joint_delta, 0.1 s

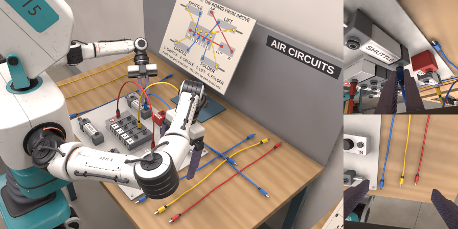R joints 120 61 -111 104 112 -101 38, 383 -326 179, -21 -1 -98, 6 -100 0, 128. L joints 77 23 -76 41 122 -95 -100, 540 112 74, -34 -64 -69, 89 -46 -1, 13. Torso joints 385. Base. Camera -70 -924 1000, 45 62 -64, 81 -59 0

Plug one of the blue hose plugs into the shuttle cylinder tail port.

R477465497466486503461460 L500499501496500501501515 B500500500
